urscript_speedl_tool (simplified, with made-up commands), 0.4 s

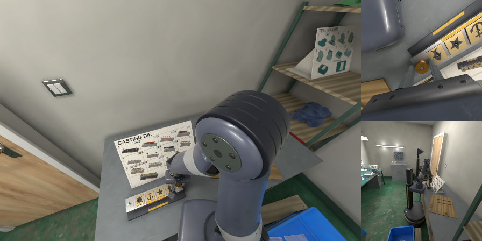R -13 664 208, -1 100 0, -100 -1 -5, 40. Base. Head 9 45. Camera 765, 0 71 71, 100 0 0

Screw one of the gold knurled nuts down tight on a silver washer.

speedl(in_tool([-0.001, 0.000, -0.002, 0.01, -0.01, -1.07]), a=5)
rq_move(162)
set_base([0.000, 0.000, 0.000])
set_head([0.00, 0.00])
